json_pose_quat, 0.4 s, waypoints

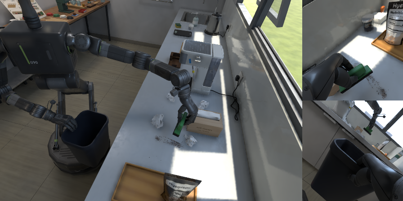R 223 101 682, 10 40 -91, 22 88 41, 0, tips 16 38 124, 20 54 125, 5 52 125, -12 50 120, -27 61 108. L 448 717 945, 10 -24 -97, -63 -77 13, 12, tips 14 -30 124, 16 -58 125, 4 -57 125, -13 -55 122, -28 -54 109. Base. Camera 952 445 1583, -72 15 -68, 14 99 7
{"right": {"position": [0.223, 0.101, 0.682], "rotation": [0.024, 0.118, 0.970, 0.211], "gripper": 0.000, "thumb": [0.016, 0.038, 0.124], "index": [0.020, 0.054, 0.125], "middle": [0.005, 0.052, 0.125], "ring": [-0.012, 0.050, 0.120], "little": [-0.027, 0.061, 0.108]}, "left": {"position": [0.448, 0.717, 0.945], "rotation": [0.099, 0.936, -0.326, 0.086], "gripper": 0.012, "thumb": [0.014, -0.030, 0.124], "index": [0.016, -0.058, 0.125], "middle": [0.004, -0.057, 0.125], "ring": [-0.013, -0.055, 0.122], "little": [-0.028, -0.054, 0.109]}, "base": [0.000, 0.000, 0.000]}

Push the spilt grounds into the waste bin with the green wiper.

{"right": {"position": [0.237, 0.130, 0.683], "rotation": [0.024, 0.118, 0.969, 0.217], "thumb": [0.021, 0.073, 0.106], "index": [0.020, 0.039, 0.119], "middle": [0.005, 0.045, 0.121], "ring": [-0.011, 0.045, 0.117]}, "left": {"position": [0.472, 0.720, 0.907], "rotation": [0.051, 0.951, -0.289, 0.099], "gripper": 0.000, "thumb": [0.018, -0.058, 0.114], "index": [0.020, -0.038, 0.117], "middle": [0.005, -0.054, 0.124], "ring": [-0.012, -0.054, 0.121], "little": [-0.027, -0.055, 0.109]}, "base": [0.000, 0.001, 0.000]}
